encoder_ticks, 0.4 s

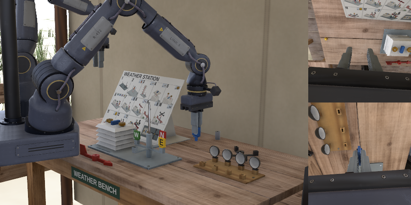R joints 0 38 -23 88 -7 50 61, 505 -347 154, 0 0 -100, -96 -26 0, 5. L joints -22 9 -29 101 -17 69 12, 402 299 315, 0 0 -100, 21 -98 0, 34. Torso joints 576. Base. Camera -310 -1598 533, 45 87 -19, 89 -46 0
2044,2481,1786,3051,1973,2614,2746,5,1793,2147,1721,3203,1856,2838,2183,34,576,0,0,2048

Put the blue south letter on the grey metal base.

1859,2384,1750,3278,1927,2540,2913,0,1793,2147,1721,3202,1856,2837,2183,34,576,0,0,2048
